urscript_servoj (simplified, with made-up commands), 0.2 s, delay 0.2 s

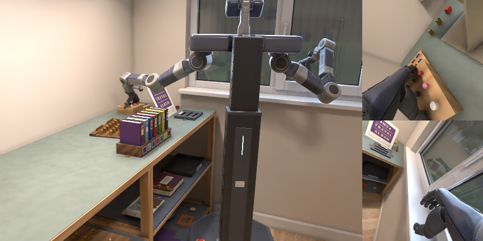R joints 99 63 -43 107 99 -104 -37, 323 -414 291, 14 0 -99, 78 62 11, 50, tips 15 14 124, 21 79 125, 4 79 125, -13 80 122, -27 82 109. L joints 67 64 -48 29 71 -63 -80, 497 659 35, 3 24 -97, -93 36 6, 96, tips 14 33 109, 21 -126 110, 4 -124 113, -12 -125 109, -27 -112 97. Torso joints 631. Base. Camera -1736 272 590, 96 2 -28, 2 -100 2
right: servoj([1.7298, 1.1005, -0.7422, 1.8603, 1.7333, -1.8206, -0.6440])
right: rq_move(123)
right: set_thumb([0.015, 0.014, 0.124])
right: set_index([0.021, 0.079, 0.125])
right: set_middle([0.004, 0.079, 0.125])
right: set_ring([-0.013, 0.080, 0.122])
right: set_little([-0.027, 0.082, 0.109])
left: servoj([1.1665, 1.1198, -0.8331, 0.5082, 1.2447, -1.0966, -1.3967])
left: rq_move(0)
left: set_thumb([0.014, 0.033, 0.109])
left: set_index([0.021, -0.126, 0.110])
left: set_middle([0.004, -0.124, 0.113])
left: set_ring([-0.012, -0.125, 0.109])
left: set_little([-0.027, -0.112, 0.097])
set_torso([0.631])
set_base([0.000, 0.000, 0.0000])

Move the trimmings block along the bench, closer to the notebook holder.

right: servoj([1.7289, 1.1010, -0.7425, 1.8616, 1.7329, -1.8198, -0.6421])
right: rq_move(122)
right: set_index([0.021, 0.080, 0.125])
left: servoj([1.1644, 1.1212, -0.8309, 0.5029, 1.2474, -1.0954, -1.4014])
left: set_thumb([0.015, 0.022, 0.118])
left: set_index([0.021, -0.125, 0.111])
left: set_middle([0.004, -0.116, 0.119])
left: set_ring([-0.013, -0.117, 0.115])
left: set_little([-0.028, -0.113, 0.096])
